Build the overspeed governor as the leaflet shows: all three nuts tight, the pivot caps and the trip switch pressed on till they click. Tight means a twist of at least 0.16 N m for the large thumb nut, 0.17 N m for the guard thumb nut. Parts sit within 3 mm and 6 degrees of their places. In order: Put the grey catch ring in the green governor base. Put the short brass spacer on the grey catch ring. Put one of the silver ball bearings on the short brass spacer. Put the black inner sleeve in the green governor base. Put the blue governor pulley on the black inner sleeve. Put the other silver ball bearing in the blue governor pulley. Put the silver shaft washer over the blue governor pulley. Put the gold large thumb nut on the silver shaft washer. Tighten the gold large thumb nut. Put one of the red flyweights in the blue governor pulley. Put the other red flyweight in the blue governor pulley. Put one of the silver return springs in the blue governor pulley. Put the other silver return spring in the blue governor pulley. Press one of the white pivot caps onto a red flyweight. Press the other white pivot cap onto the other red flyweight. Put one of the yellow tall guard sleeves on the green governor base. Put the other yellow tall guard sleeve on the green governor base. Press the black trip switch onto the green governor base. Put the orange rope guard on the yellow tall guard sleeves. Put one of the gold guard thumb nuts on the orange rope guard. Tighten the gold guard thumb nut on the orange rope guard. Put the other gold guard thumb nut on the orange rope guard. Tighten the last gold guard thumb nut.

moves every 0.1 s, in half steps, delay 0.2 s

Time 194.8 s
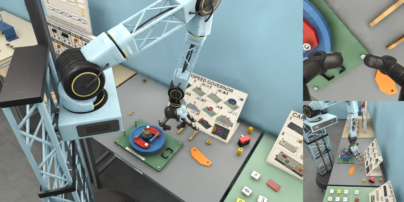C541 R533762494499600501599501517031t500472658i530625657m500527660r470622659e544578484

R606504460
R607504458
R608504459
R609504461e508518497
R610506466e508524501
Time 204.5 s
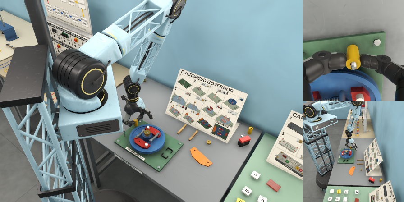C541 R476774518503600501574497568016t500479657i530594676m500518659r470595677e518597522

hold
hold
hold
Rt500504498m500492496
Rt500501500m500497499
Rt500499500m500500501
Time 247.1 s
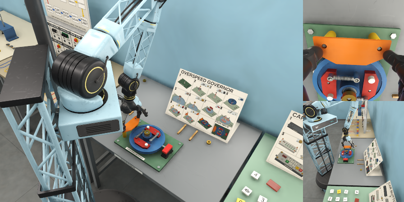C541 R471762507499600500561500579103t500436677i530599675m500562678r470599675e503583528

hold
hold
hold
R498504499
R498510499
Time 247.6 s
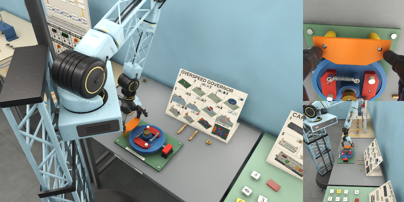C541 R471762507499600500561500580103t500436677i530599675m500562678r470599675e503584529

R500514500
R500514500e512518499
Re513512495
R502504501
hold
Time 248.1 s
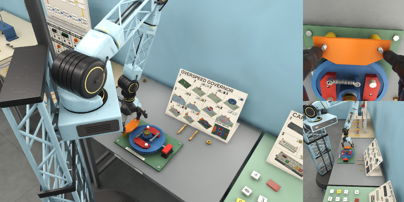C541 R470765507499600500560501580103t500436676i530599675m500562678r470599675e503586529

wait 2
Rt500515500m500478499
Rt500501500m500501500
Rt500499500
Rm500501500
Rt500499500m500502500
hold
Rm500502500
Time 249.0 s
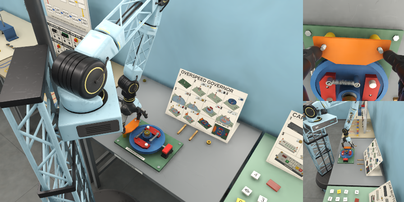C541 R471765507499600500560500580106t500433676i530599675m500563678r470599675e505587529

Rt500489500i500524484m500499500r500524484
Rt500493500m500493500
Rt500496501i500512492m500490501r500513491
Ri500504496m500496500r500505496
Rt500501499i500505496m500504500r500504496
Ri500506495m500510500r500505496
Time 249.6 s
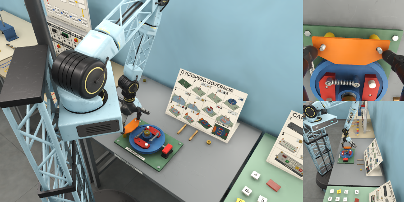C541 R471765507500600500561500580111t500426677i530618663m500560678r470618663e505587529

R499502497i500504497m500511500r500505496
Ri500505496m500509499r500505496
Ri500504496m500503500r500504496
Rt500499500
R500496500i500504497m500499500
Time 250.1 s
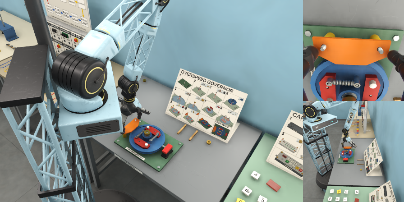C541 R471765507499600500561500580120t500428676i530622660m500571678r470623659e505587529

R500492500
R500486500i500503497
R500482500
R500484500
hold
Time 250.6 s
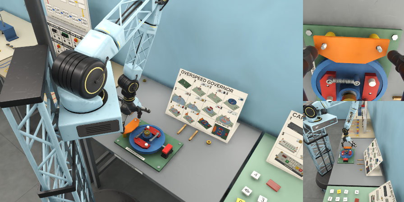C541 R471763507499600500561500580120t500427676i530624657m500570678r470624657e504586528

hold
hold
R509486500500504500500t500504500m500497500
R522476499500510500500t500507500m500493500
R542478499499518502500t500510500m500490500
R557490499499526502500t500510500m500489500
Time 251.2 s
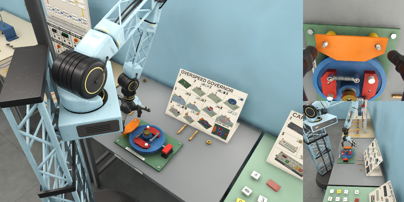C541 R471761507499600500561500579119t500427676i530624657m500570678r470624657e504583527

R569496502499530502500t500508500m500489500
R572496501500532500500t500506500m500489500
R570496501500532500500t500506500m500488499
R570496501500532500500t500507500m500488494
R573496498499532502500t500508500m500488489
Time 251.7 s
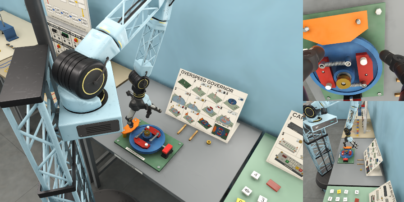C541 R485758508499600500577501564092t500439676i530624657m500554678r470624657e514577518

R574498496500532500500t500509500m500489485
R576500492500532500500t500509497m500490488
R574502491500530500500t500510492m500491493
R577504490500532500500t500511487m500490497
R577508489498532499500t500511485m500494499
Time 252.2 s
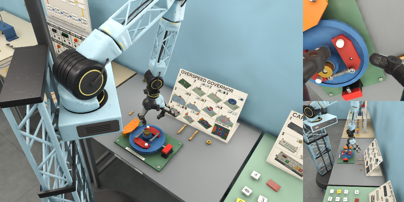C541 R503757507498600500592502540062t500449675i530624657m500535663r470624657e524574508

R579510485498532499500t500510489m500495500
R577512484501530498500t500508494m500497500
R578514482501530498500t500506498
R579516481501530498500t500506500
R576516482500530500500t500505501
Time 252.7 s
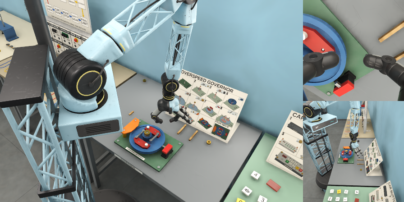C541 R522759504498600500599502513035t500466658i530624657m500525660r470624657e531575500

R576516482499528497500m500499499
R576518482499528497500t500504499i500497503m500495498r500497503
R574518481501528498500t500502500i500501500m500499500r500501500
R575518479501530498500t500501499i500499501m500498499r500499501
R576518477501530498500t500500501i500501499m500502501r500501499
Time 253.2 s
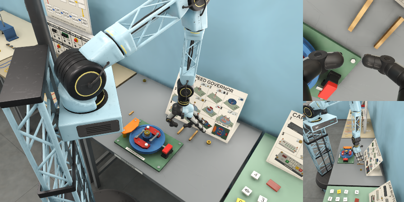C541 R542764499499600499599501487027t500473658i530624657m500523659r470624657e537579495

R575520479501530498500
R576520482501528498500r500504497
R576518482501528498500
R575516479498528499500r500502498
R573514480499528497500
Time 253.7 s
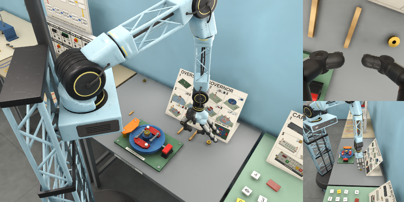C541 R561769494499600500592501462026t500474658i530623659m500523660r470623659e542586491

R568512485501526498500
R552514486501520498500
R535516490501512498500
R515514496501506498500
hold
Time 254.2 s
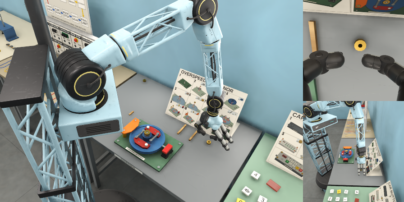C541 R578773490499600500581501442026t500474658i530623659m500523660r470625657e544593493

hold
hold
hold
R501520498498500499500
R502540496
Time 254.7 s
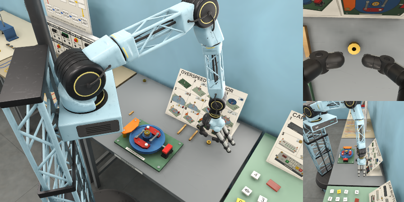C541 R580775489500600501580500439026t500474658i530623659m500523660r470625657e545595492

R499546497
R501534498500500500500
R501518498
hold
hold
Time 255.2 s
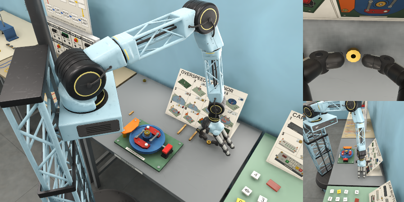C541 R581782489500600500580500439026t500474658i530623659m500523660r470625657e546602493

hold
Rt500502499m500499500
Rt500506499m500495500
hold
Rt500504500m500495500
Rt500503500m500495500
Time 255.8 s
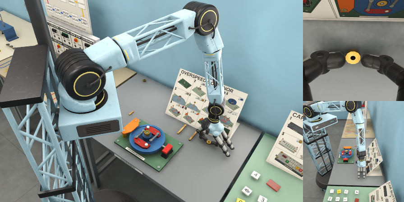C541 R581783489500600500580500439021t500477658i530623659m500521660r470625657e546603492

Rt500499499m500498499r500499501
Rt500503497i500499501m500493496r500495505
Rt500506496i500495504m500488493r500493506
Rt500507496i500491507r500493506
Rt500509496i500491507m500487493r500492506
Ri500492506r500492506
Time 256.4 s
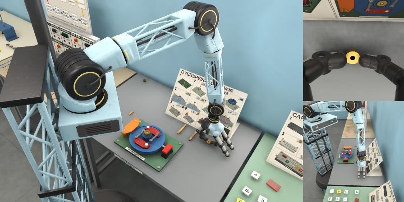C541 R581783489500600500580500439017t500478657i530621660m500518660r470621660e546603492

Ri500492505r500492506
Ri500492505r500492505
Ri500493504r500492505
R498496499i500493504
R496490500500498500500i500494503r500493504
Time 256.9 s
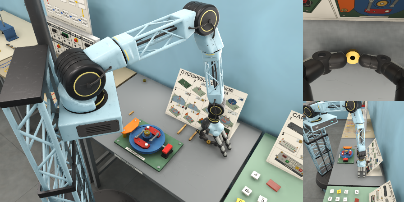C541 R581783489500600500580500439017t500478658i530607670m500518660r470610669e546603492

R486482502500494500500i500494503
R474478504500490500500
R452476509500480500500i500496502r500497501
R430474515499470502500
R411472522499462502500i500497501m500487494r500498501
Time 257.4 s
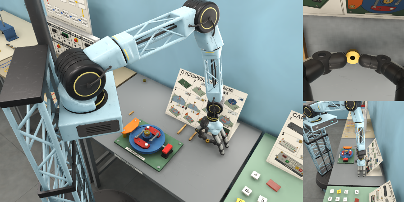C541 R578780489500600500582500442017t500478658i530599675m500518660r470600674e546599492

R401472526499458502500r500496501
R395474530499454502500
R395474530499452502500
R392476531499452502500
R394478531500452500500
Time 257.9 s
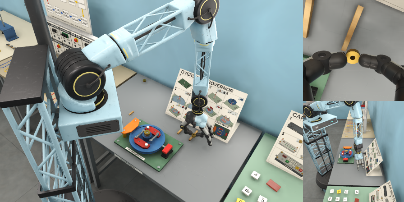C541 R556773495500600500596500472017t500478658i530595676m500518660r470595676e543589491

R394478531499452502500
R395478530499452502500
R394476531501454503500
R395476530501454503500e454480543
R394476531499454502500e444482552
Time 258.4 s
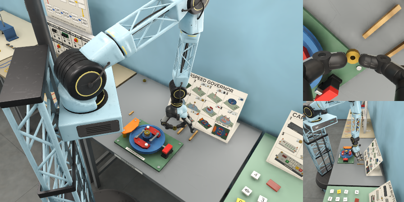C541 R530767503500600499599500515017t500478658i530595676m500518660r470594676e535582499

R392478531500454500500e434482560
R391480532500454500500e428486564
R392484531500452500500
R396492528499454502500
R400500523499458502500
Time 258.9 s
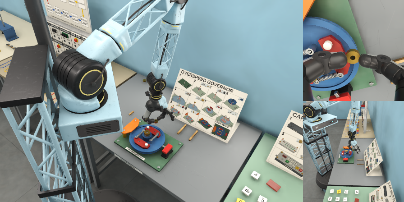C541 R503761510500600500585500553017t500478658i530595676m500518660r470594676e521578513

R418504518499466502500
R440508512500476500500
R464508506500486500500
R483504503
R495500502500498500500
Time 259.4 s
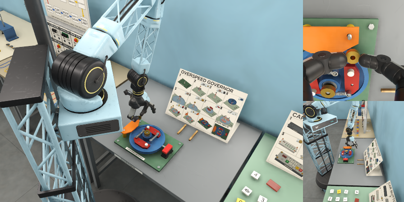C541 R481761516500600500563500578017t500478658i530595676m500518660r470594676e503579527

hold
hold
hold
R493502506
R486504511
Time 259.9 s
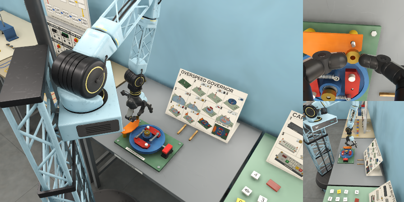C541 R478762516500600500561500580017t500478658i530595676m500518660r470594676e500580528

R484510511
R491514505
R497518501
R500516500
R500510500
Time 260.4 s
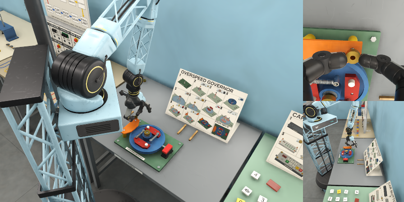C541 R476763518500600500561500579017t500478658i530595676m500518660r470594676e498581530

R500502500500500500500
R500502500
hold
hold
R500502500500522500500
R500502500500548500500
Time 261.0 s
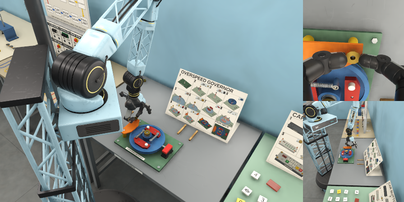C541 R476765518500600499561500579017t500478658i530595676m500518660r470594676e498584531

R500502500500568500500
R500502500500574500500
R501502498500572500500
R501502498502562501500
R500502500502538501500
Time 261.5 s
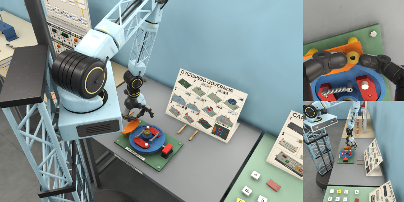C541 R476765518500600499587500549017t500478658i530595676m500518660r470594676e505585527

R500502500499516502500
hold
R498502499500500500500
hold
hold
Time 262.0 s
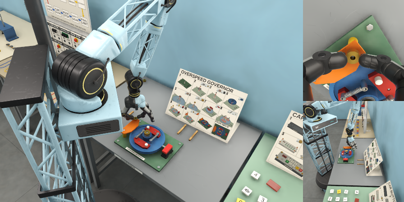C541 R476765518499600499598501522017t500478658i530595676m500518660r470594676e512586524

hold
R500502500t500504498m500493497
R500500500t500499500m500499500
R502500501m500501500
Rt500499500
R503500499t500498500m500502500
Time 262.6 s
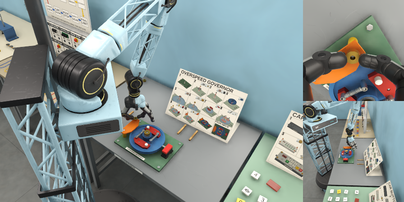C541 R477765518499600499598501522017t500478658i530595676m500518660r470594676e512586523

R503498499i500502499m500503500r500502499
R504498500t500495500i500504498m500506500r500504498
R508496501t500492500i500515492m500508500r500516491
R512496503t500490501i500517490m500510500r500520489
R514494502t500489502i500516490m500511501r500516490
R514494502t500488507i500514490m500512506r500514490
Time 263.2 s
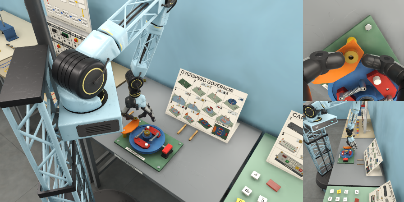C541 R477765518499600499598501522028t500473658i530600673m500524660r470600673e512586523

R513494501501500498500t500488511i500511492m500510510r500510493
R510496502t500488515i500508493m500507512r500508494
R506498501t500492512m500508512r500504497
R504500500i500502498
Rt500498503r500503497
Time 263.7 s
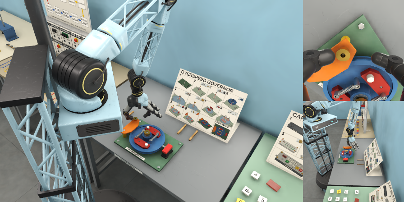C541 R481764519500600500597500522062t500456669i530622659m500541670r470624658e512584522

Rr500501498
Rt500501499r500501499
Rr500503497
Rr500503497
R502500501r500504496
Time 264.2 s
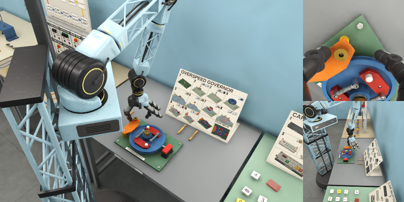C541 R481764519500600500597500522073t500450677i530624657m500546678r470621660e512584522

R506500501
R511500514r500503497
R516500533r500505496
R526500545r500503497
R542500534r500503497
